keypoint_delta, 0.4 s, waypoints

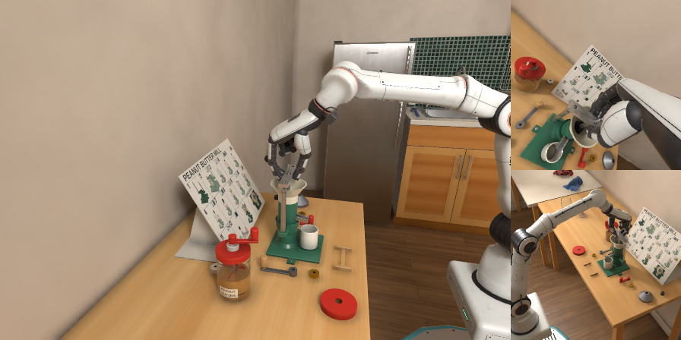R 93 324 861, 5 99 13, -96 1 28, 21, tips 21 46 176, 34 87 178, 9 88 178, -14 60 80, -31 59 72. Base. Camera 568, 0 34 94, 100 1 0

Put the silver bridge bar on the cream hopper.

R500502501486500503514499495t501520494i498490497m500490496r500500500l501500500 B500500500
